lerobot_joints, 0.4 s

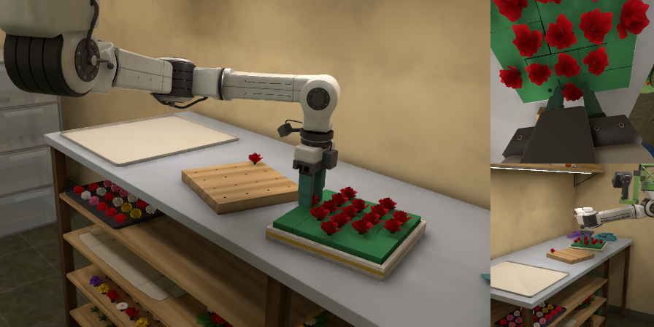R joints -31 76 88 89 -76 -92 21, 809 -143 62, 0 0 -100, -98 -19 0, 38. Torso joints 333. Base. Camera 9 -755 484, 66 67 -33, 73 -69 4
{"j1.pos": -30.7, "j2.pos": 76.0, "j3.pos": 87.9, "j4.pos": 89.3, "j5.pos": -76.1, "j6.pos": -91.8, "j7.pos": 21.0, "grip.pos": 40, "t1.pos": 332.6, "forward.pos": 0.0, "left.pos": 0.0, "turn_left.pos": 0.0}

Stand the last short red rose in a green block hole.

{"j1.pos": -31.7, "j2.pos": 78.3, "j3.pos": 87.1, "j4.pos": 89.7, "j5.pos": -78.4, "j6.pos": -92.8, "j7.pos": 22.4, "grip.pos": 40, "t1.pos": 332.9, "forward.pos": 0.0, "left.pos": 0.0, "turn_left.pos": 0.0}
